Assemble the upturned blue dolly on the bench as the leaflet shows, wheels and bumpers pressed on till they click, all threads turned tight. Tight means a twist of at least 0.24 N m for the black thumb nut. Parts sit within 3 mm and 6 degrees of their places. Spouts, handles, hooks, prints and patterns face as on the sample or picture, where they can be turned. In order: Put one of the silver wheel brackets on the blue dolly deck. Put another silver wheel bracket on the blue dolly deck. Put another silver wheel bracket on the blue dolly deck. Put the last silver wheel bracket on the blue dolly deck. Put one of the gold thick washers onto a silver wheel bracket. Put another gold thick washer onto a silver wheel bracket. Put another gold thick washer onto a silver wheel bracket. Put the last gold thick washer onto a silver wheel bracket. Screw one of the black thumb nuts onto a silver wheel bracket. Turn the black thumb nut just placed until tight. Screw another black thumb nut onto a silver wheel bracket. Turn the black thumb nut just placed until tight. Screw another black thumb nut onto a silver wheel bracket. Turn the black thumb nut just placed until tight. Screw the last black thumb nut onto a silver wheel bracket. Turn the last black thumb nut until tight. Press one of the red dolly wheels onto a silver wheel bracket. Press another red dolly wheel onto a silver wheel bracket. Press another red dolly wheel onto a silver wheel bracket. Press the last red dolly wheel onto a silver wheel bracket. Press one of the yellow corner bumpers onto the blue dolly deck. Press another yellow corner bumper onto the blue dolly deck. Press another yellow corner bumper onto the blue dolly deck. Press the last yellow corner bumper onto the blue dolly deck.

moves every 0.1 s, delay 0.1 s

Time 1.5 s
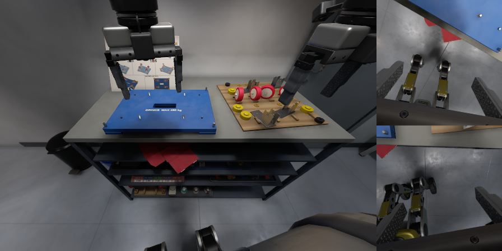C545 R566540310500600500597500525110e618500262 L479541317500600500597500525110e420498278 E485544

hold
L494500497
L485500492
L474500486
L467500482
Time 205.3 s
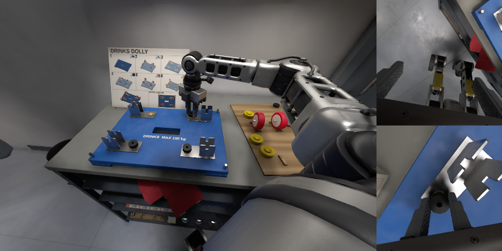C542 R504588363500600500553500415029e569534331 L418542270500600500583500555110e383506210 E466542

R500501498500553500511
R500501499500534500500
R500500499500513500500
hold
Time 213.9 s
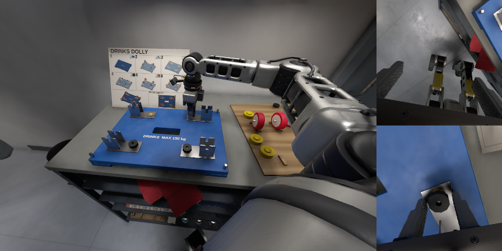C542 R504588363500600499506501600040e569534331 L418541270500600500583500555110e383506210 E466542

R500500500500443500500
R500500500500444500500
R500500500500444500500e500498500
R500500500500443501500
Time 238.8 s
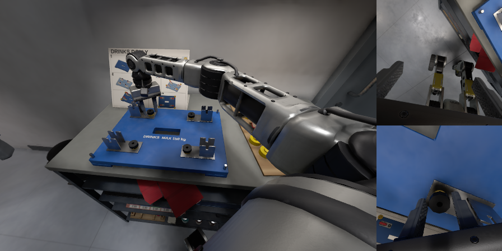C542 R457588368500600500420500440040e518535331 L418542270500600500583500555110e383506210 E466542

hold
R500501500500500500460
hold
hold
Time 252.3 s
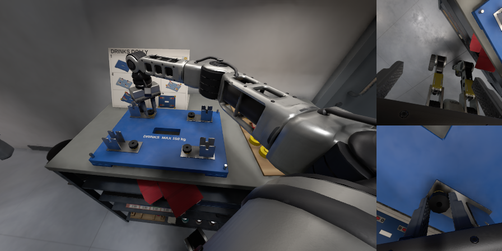C542 R457589368500600500421500438030e519535331 L418542270500600500583500555110e383506210 E466542

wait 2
R500500500500523500500
R500500501500546500500
R500500501500556500500
R500500501500557500500e500497500
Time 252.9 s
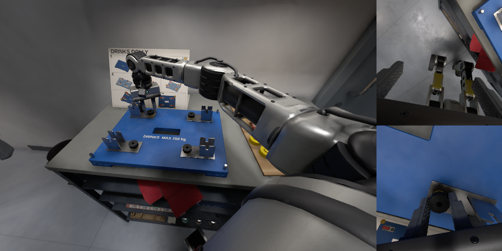C542 R457589368500600500403500476030e518536331 L418542270500600500583500555110e383506210 E466542

R500500501500557500500
R500500501500557500500
R500500501500557500500
R501500501500557500500
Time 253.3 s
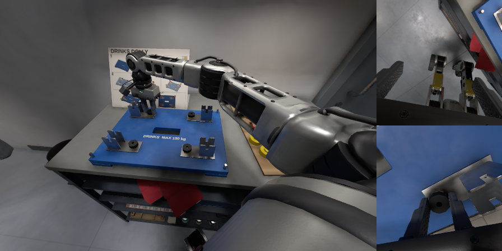C542 R457588368500600500412500547030e518535331 L418542270500600500583500555110e383506210 E466542

R501500501500557500500
R501500501500557500500e499499501
R501500501500557500500
R501500501500557500500
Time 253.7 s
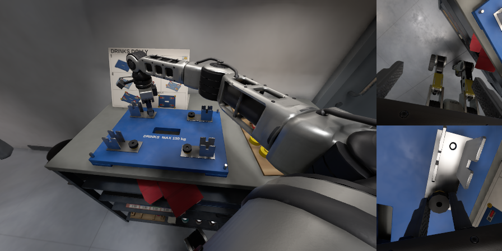C542 R457588368500600500476500597030e519536331 L418542270500600500583500555110e383506210 E466542

R501500501500557500500
R501500501500557500500e499499501
R501500501500557500500
R501500501500557500500
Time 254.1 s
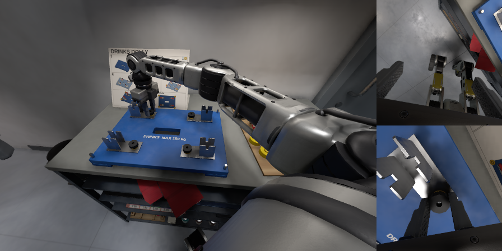C542 R457589368500600500555500583030e519536331 L418542270500600500583500555110e383506210 E466542

R501500501500557500500
R501500501500557500500e501500500
R501500501500557500500
R501500501500557500500
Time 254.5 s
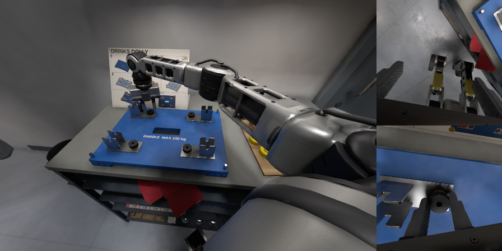C542 R457589368500600500600500505030e519537331 L418542270500600500583500555110e383506210 E466542

R501500500500557500500
R501500500500557500500e499499501
R501500500500557500500
R501500500500557500500
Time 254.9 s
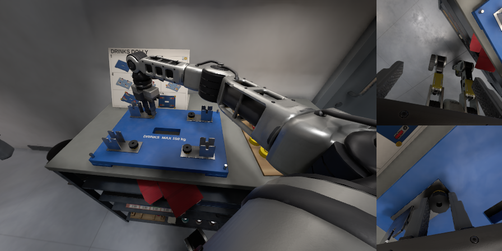C542 R457589368500600500578500437030e519537331 L418542270500600500583500555110e383506210 E466542

R501500500500557500500
R501500500500553500510e501500500
R501500500500533500500
R500500500500513500500
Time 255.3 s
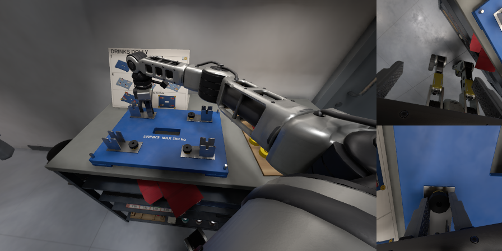C542 R457589368500600500501500400040e519538331 L418542270500600500583500555110e383506210 E466542

hold
R499500500500496500500
R500500500500476500500
R500500500500455500500
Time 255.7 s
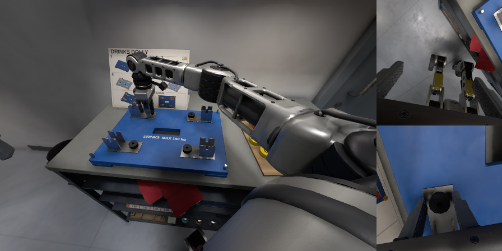C542 R457589368500600500502500400040e518538331 L418542270500600500583500555110e383506210 E466542

R501500500499445500500
R501500500499444500500e501498500
R500501500500444500500
R500500500500443500500
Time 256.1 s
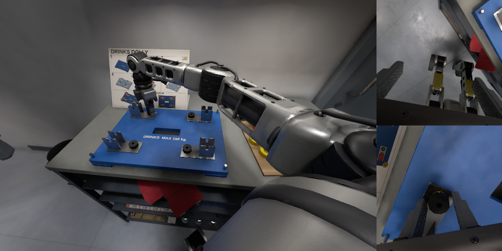C542 R457589368500600500572500431040e519537331 L418542270500600500583500555110e383506210 E466542

R500500500500443500500
R500500500500443500500e502496500
R500500500500443500500
R500499501500443500500
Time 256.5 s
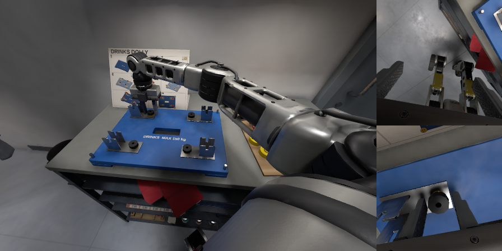C542 R457589368500600500600500497040e519537331 L418542270500600500583500555110e383506210 E466542

R500501500500444500500
R500501500500444500500
R500500500500443500500
R500499500500443500500e499495501
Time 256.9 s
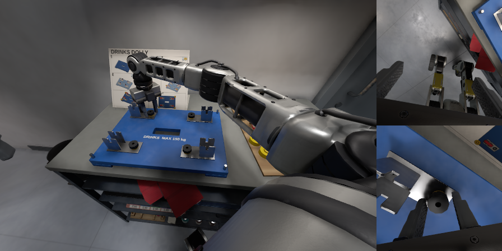C542 R457590368500600500570500572040e519537331 L418543270500600500583500555110e383506210 E466542

R500500500500443500500
R500500501500443500500
R500500500500443500500
R499500500500444500500
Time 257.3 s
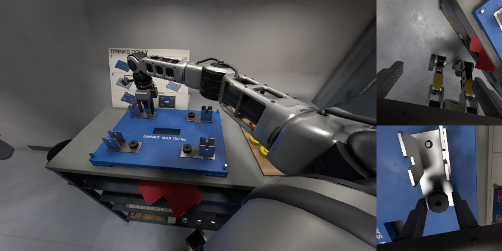C542 R457589368500600500494500600040e519536331 L418542270500600500583500555110e383506210 E466542

R499500500500444500500
R500500500500443500500e500498500
R500500500500443500500
R500500500500443500500
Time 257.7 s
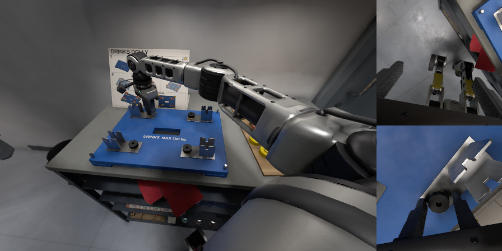C542 R457589368500600500416500554040e519536331 L418542270500600500583500555110e383506210 E466542

R500500500500443500500
R500500500500443500500e501497500
R500500500500444500500
R500499500500447500500
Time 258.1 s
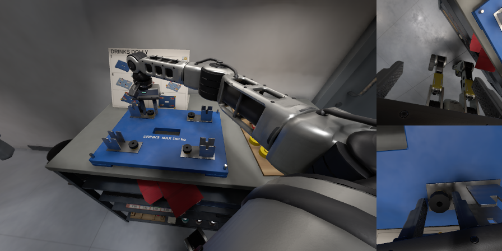C542 R457589368500600500403500474040e518535331 L418542270500600500583500555110e383506210 E466542

R500500500500466500500
hold
R500500500
R500500500500500500460
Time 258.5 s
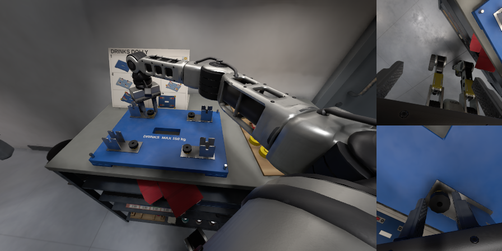C542 R457589368500600500421500438040e518535331 L418542270500600500583500555110e383506210 E466542

hold
hold
hold
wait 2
R500500500500521500500
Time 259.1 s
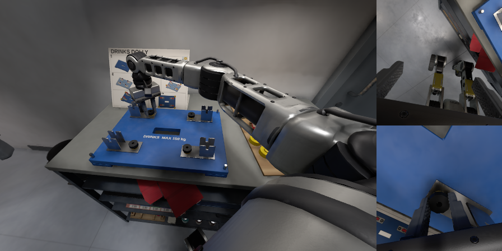C542 R457589368500600500422500438029e518536331 L418542270500600500583500555110e383506210 E466542

R500500500500543500500
R501500500500552500500e500499501
R501500500500552500500
R501500500500551500500
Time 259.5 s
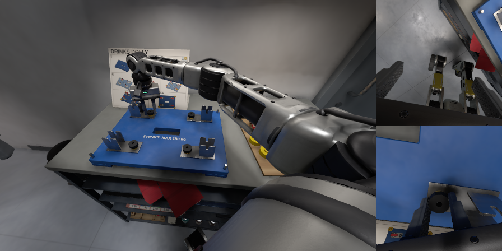C542 R457589368500600500402500483029e518536331 L418542270500600500583500555110e383506210 E466542

R500500500500552500500
R500500501500552500500e499498500
R500500501500552500500
R500500501500552500500
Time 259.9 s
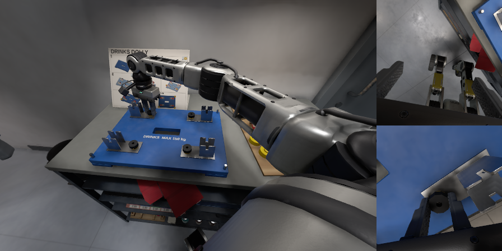C542 R457589368500600500417500555029e518536331 L418542270500600500583500555110e383506210 E466542

R501500501500552500500
R501500501500552500500
R500500501500552500500e500499500
R500500501500552500500
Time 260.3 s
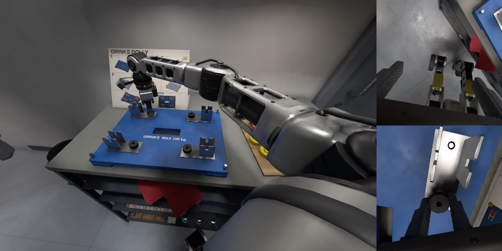C542 R457589368500600500478500597029e519537331 L418542270500600500583500555110e383506210 E466542

R500500501500552500500
R501500501500552500500
R501500501500552500500e499500501
R501500501500552500500
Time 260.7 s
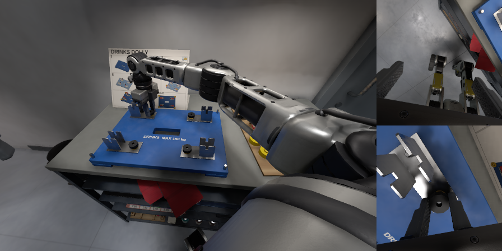C542 R457589368500600500559500581029e519537331 L418542270500600500583500555110e383506210 E466542

R501500501500552500500
R501500501500552500500e498499501
R501500501500552500500
R501500501500552500500
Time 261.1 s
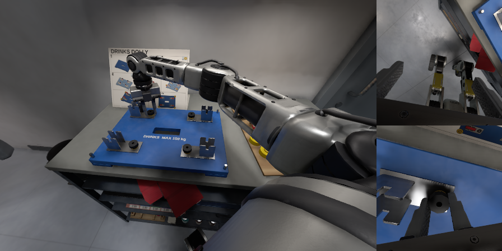C542 R457589368500600500596500527029e519537331 L418542270500600500583500555110e383506210 E466542

R501500501500551500500
R501500501500543500500
R501500501500533500500e501497500
R501500501500529500500
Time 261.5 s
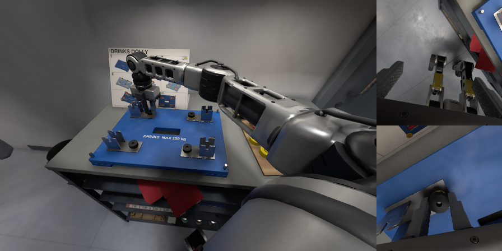C542 R457589368500600500588500453029e519537331 L418542270500600500583500555110e383506210 E466542

R501500501500528500500
R501500501500528500500
R501500501500528500500
R501500501500528500500
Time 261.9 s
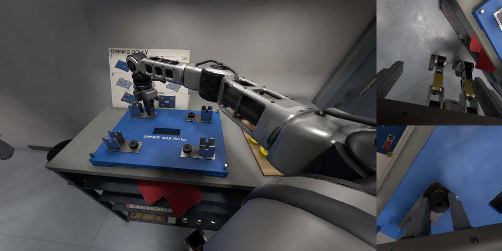C542 R457589368500600500562500422029e518537331 L418542270500600500583500555110e383506210 E466542

R501500500500528500500
R501500500500528500500
R501500500500527500500
R501500500500521500500
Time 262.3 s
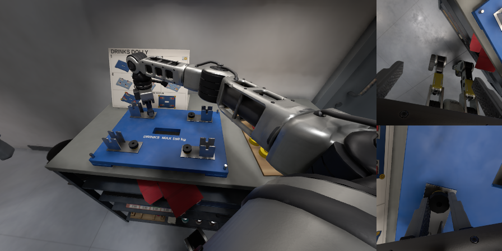C542 R457589368500600500532500405029e519538331 L418542270500600500583500555110e383506210 E466542

R501500500500515500500
R500500500500512500500
R500500500500498500500
hold
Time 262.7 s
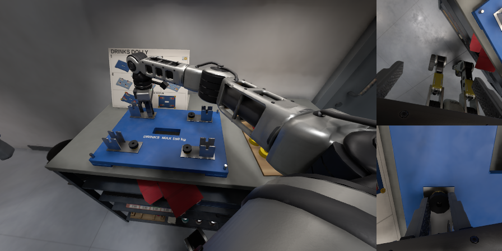C542 R457589368500600500510500400028e518538331 L418542270500600500583500555110e383506210 E466542

hold
hold
hold
R500500500500498500513
hold
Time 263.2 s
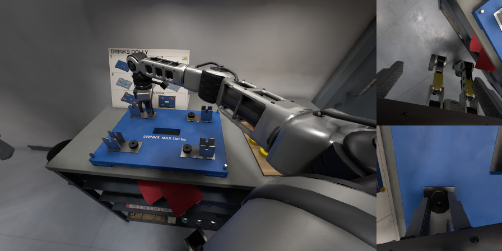C542 R457589368500600500514500401028e518538331 L418542270500600500583500555110e383506210 E466542

hold
hold
R500498500
R502487500500498500500
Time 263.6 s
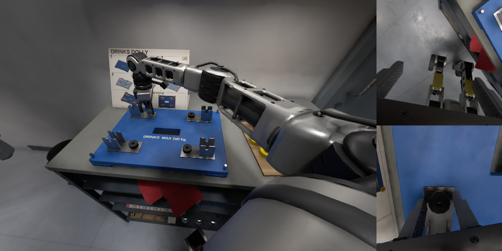C542 R457589368500600500515500401041e518538331 L418542270500600500583500555110e383506210 E466542

R507475499501495500500
R521469497502491500500
R536471495503487499500
R547476495503485499500
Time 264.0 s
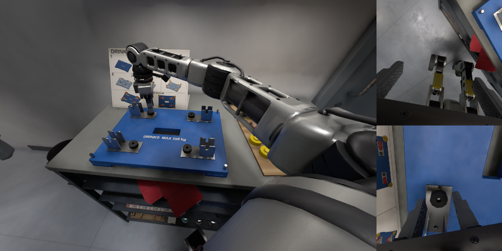C542 R463579367500600502524502403041e529535334 L418542270500600500583500555110e383506210 E466542

R552481493503484499496e556494508
R555486492502484498500e557494502
R555489493502484498500
R555492493502484498500
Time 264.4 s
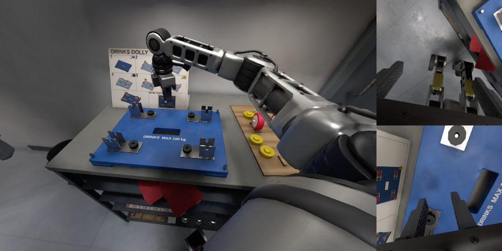C542 R485572364501600507546506411037e553533335 L418542270500600500583500555110e383506210 E466542

R556493493503484497500
R556495492503484497500
R556496492502484497500
R556497492502484497500
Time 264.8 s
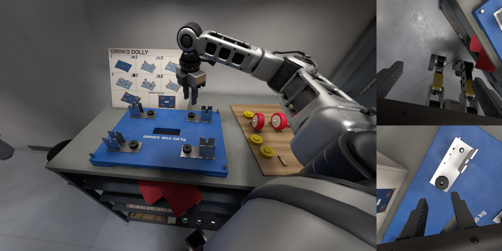C542 R505569361501599512564508423037e570533331 L418542270500600500583500555110e383506210 E466542

R556498493502484497500
R555499493502485497500
R555500493502485497500
R555501493503484496500
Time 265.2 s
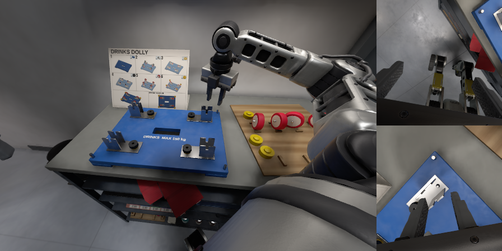C542 R532568358502599516582508443037e595533315 L418542270500600500583500555110e383506210 E466542

R555502493503484496500
R555504493502484496500
R555505493502485496500e530499455
R553508493502485496500
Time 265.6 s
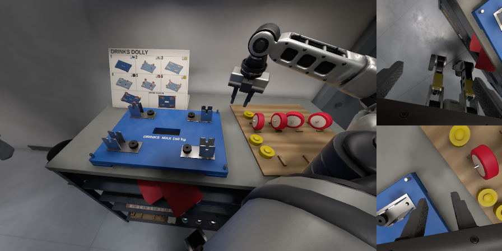C542 R556569355503598521593505464037e610531296 L418542270500600500583500555110e383506210 E466542

R549510494503486496500
R538513495502488496500
R525514497501491497500
R512509499501495498500
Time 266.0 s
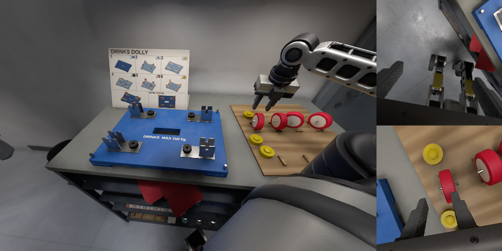C542 R573573352504597525598501480037e615531283 L418542270500600500583500555110e383506210 E466542

R504503499
R500500500500500500500
hold
hold
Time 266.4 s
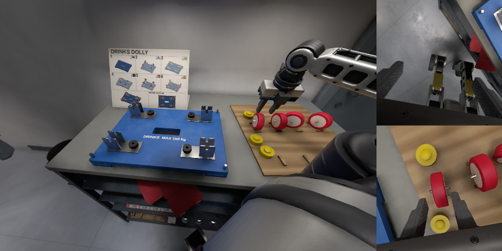C542 R576575352504597526599500485037e616531280 L418542270500600500583500555110e383506210 E466542

hold
hold
R500510503
R501520506
R501524507
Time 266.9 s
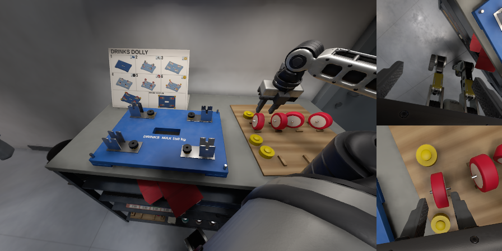C542 R576577352504597526599500485037e616531280 L418542270500600500583500555110e383506210 E466542

R501520505
R501512503
R500504501
hold
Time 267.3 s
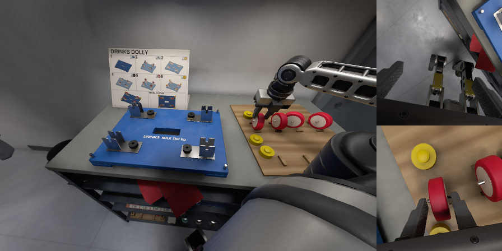C542 R576585354504597525599500485037e616530281 L418542270500600500583500555110e383506210 E466542

R499499500500499500462
R500500500
R500500500
hold
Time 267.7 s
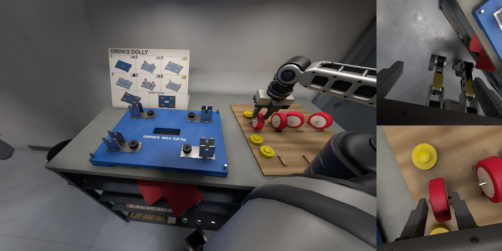C542 R576585355504597526599500485037e616530281 L418542270500600500583500555110e383506210 E466542

hold
hold
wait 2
R499487500500498500500
R496473500499495499500e499503504
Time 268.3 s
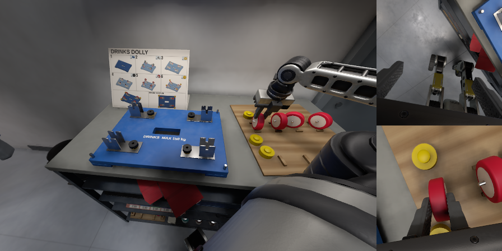C542 R576585354504597525599500486024e616530281 L418542270500600500583500555110e383506210 E466542

R484463501498491499500e496505514
R471461503498486499500
R461464505498484499500
R454470505498483499500
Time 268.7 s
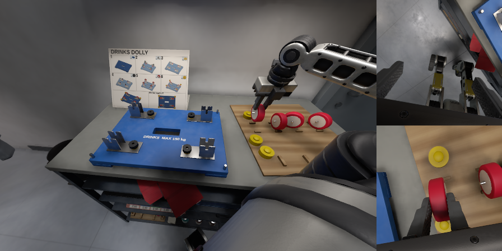C542 R568569355501597524600499502024e612531291 L418542270500600500583500555110e383506210 E466542

R449477505498483499500
R447481506498483500500
R446484506498484500500
R446486506498484500500
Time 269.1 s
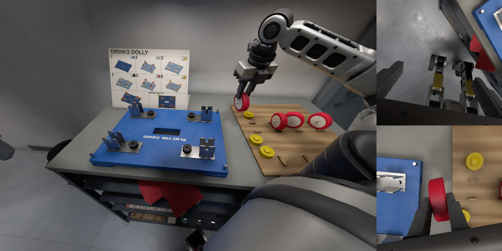C542 R549561357497598520597498524024e604531305 L418542270500600500583500555110e383506210 E466542

R445488506499483500500
R445489506499483501500
R445491506499483501500
R444492506499483501500e458493525
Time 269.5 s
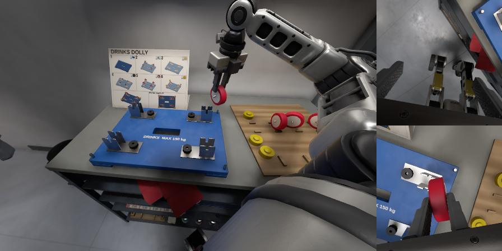C542 R523555360492598516587499549024e584531324 L418542270500600500583500555110e383506210 E466542

R444493506500483501500
R444494506500483501500
R444496506500483501500
R444496506500483501500
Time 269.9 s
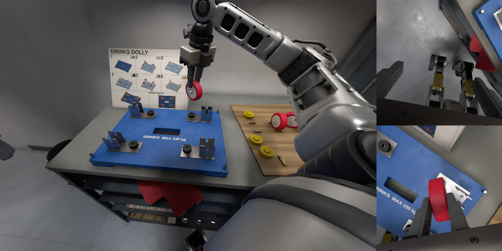C542 R499552363487598512572501570024e564528333 L418542270500600500583500555110e383506210 E466542

R444496506501483502500
R444497506501484502500
R445498506501484502500
R444499506501483502500
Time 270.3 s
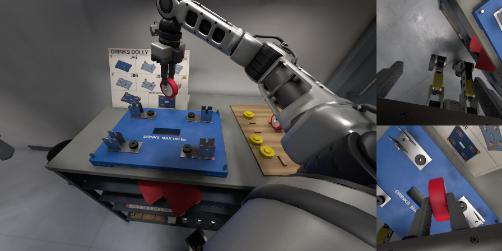C542 R475551366483598508552502585024e542525335 L418542270500600500583500555110e383506210 E466542

R444500506502483502500
R445501506502484502500
R451504506502485503500
R456507506502486503500
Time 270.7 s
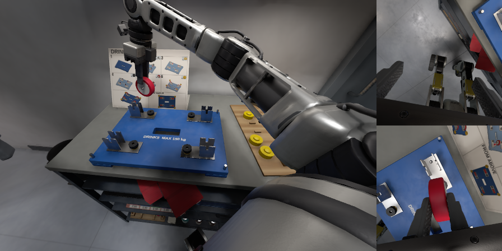C542 R451551368479598505530502596024e519522330 L418542270500600500583500555110e383506210 E466542

R467516505502488502500
R483533503502489502500
R497541502501492502500e510522508
R502535502
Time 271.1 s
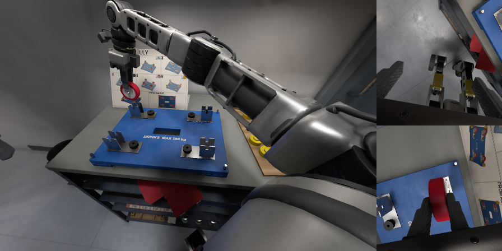C542 R440559370476597503514500599024e510524327 L418542270500600500583500555110e383506210 E466542

R501520500
R500508499500500500500
hold
hold
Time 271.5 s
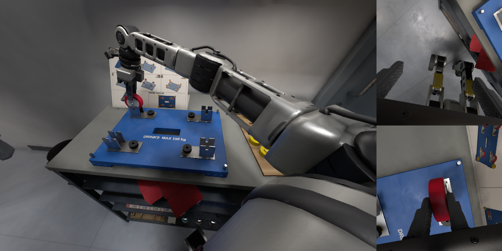C542 R440569370474597503510500599024e513530329 L418542270500600500583500555110e383506210 E466542

R500500500
hold
R499503500
R499505500
R499505500
